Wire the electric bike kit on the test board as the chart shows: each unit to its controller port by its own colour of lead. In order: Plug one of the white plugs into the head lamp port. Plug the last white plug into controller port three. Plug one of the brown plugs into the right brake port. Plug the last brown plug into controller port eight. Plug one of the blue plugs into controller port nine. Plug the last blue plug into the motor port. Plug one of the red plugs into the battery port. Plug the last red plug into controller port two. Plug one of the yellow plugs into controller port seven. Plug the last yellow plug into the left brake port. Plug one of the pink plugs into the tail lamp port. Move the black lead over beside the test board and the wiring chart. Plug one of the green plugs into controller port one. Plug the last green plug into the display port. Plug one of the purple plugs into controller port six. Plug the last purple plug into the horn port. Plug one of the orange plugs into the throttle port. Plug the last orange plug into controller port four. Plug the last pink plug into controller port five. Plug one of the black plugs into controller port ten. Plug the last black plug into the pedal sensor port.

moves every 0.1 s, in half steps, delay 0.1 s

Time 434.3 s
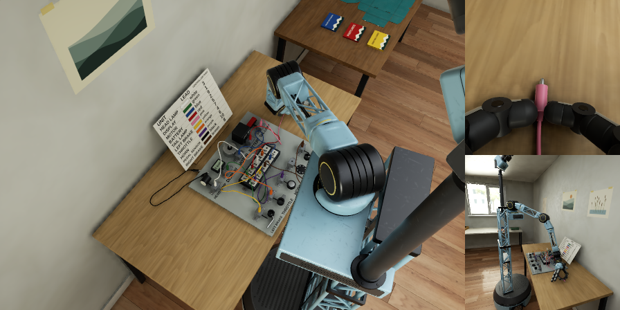C558 R579909590538571559590487458006t500483658i530625657m500511661r470624657e548757495

R500458500t500505498i500495504r500493506
R500436500t500506497i500494505m500491495r500492506e490432515
R500430500i500492506m500490495r500493506e493424514
R500440500t500507497i500492506m500489494r500493505
R501460498i500493505r500494504
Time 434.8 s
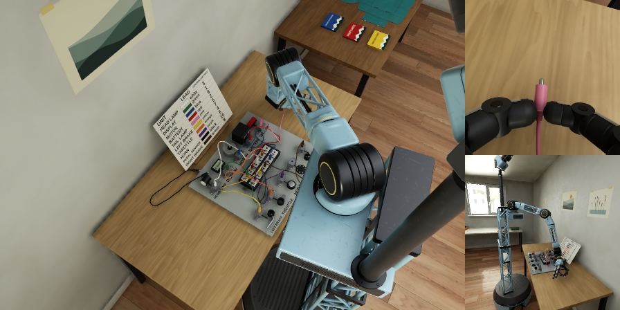C558 R579896590538571559590487458005t500482658i530615664m500511661r470614666e545744498

R500480500t500508496i500494504m500488493r500498501
Ri500494504m500487492r500497502
R500498500i500493504r500494503
Ri500493504r500492505
R500492500i500493504r500493504
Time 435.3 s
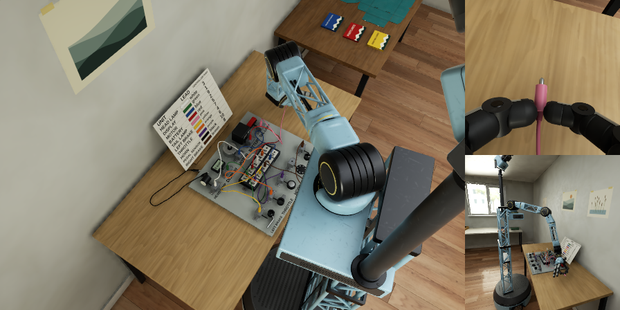C558 R579892590538571559590487458005t500483658i530606671m500511661r470606671e544739499

R500478500i500493504r500493504
R499454497499502502500
R497428489497504505500e501414507
R491412479492506511500t500509495i500497501m500486492r500497501e503388508
R484414462485510524500t500510494m500484490e510376503
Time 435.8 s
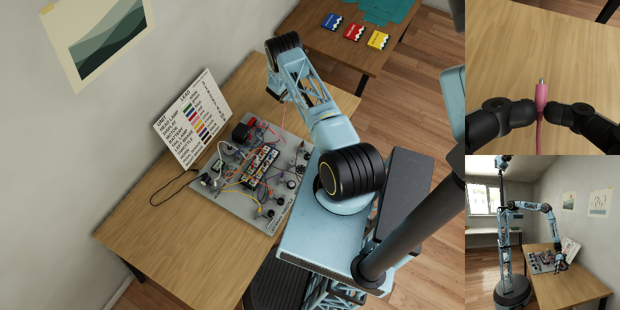C558 R578880589537573557589489456005t500483658i530598675m500511661r470598675e544728499

R479422449481514533500t500512493m500481488e523372499
R481426438478516538500t500513492i500499500m500480487r500499500e548374498
R479428433475516543500t500514492i500501500m500479487r500501500e571374494
R475426426475516548500i500502499m500479486r500502499
R471426417473514551500t500514491i500503499m500478485
